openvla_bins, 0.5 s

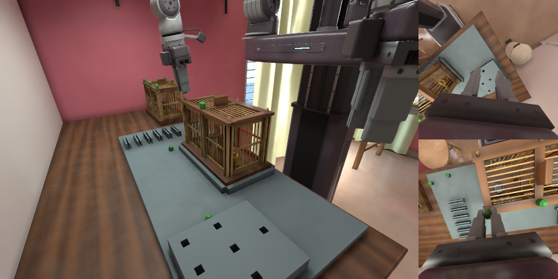R -83 -170 626, 16 85 50, 51 36 -78, 17. L 200 -18 239, 2 90 42, -25 42 -87, 34. Base. Camera 1137, -3 -90 -43

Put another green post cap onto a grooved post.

128 133 129 128 128 128 0 128 128 128 128 128 128 94 128 128 128
